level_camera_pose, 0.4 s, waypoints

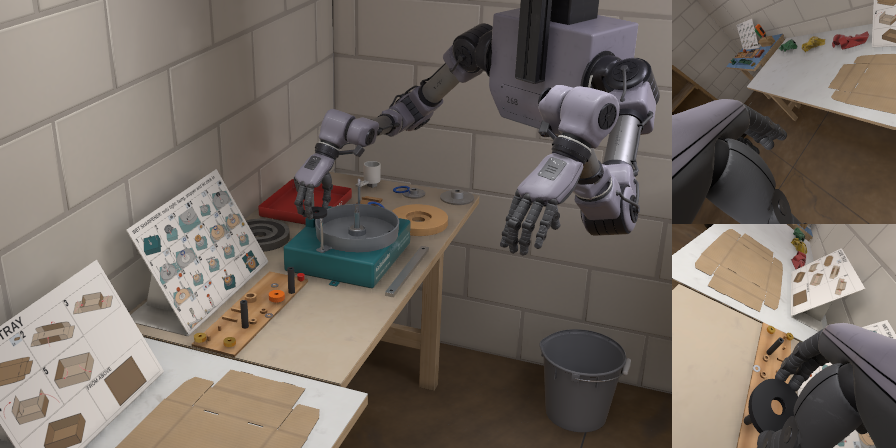R -62 962 2117, 0 100 0, -66 0 -75, 50, tips 15 14 124, 23 79 126, 5 79 125, -12 43 55, -28 41 51. L 326 674 1378, 0 100 0, 78 0 63, 96, tips 15 12 123, 26 -105 124, 5 -106 125, -16 -106 122, -40 -102 103. Base. Camera 1202, -1 43 90, 100 1 0
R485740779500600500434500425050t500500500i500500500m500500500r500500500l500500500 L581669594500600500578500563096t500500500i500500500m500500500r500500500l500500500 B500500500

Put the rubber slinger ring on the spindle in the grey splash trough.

R485741779500600500434500425035t501512499i499494499m500494499 L582669595500600500578500563096 B410508394
